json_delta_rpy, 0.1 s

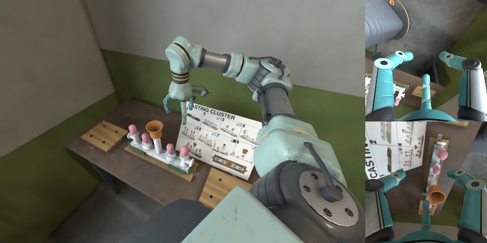R 459 -332 326, 1 0 -100, -6 100 0, 95, tips 0 -55 146, 48 28 147, -48 28 147. L 400 370 322, 0 0 -100, 11 99 0, 63, tips 0 40 146, 34 -19 146, -34 -20 146. Base. Head -38 42. Camera 91 -52 696, 58 -46 -67, -62 -79 0

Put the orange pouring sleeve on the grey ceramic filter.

{"right": {"position": {"x": -3.7, "y": -4.8, "z": 1.4}}}
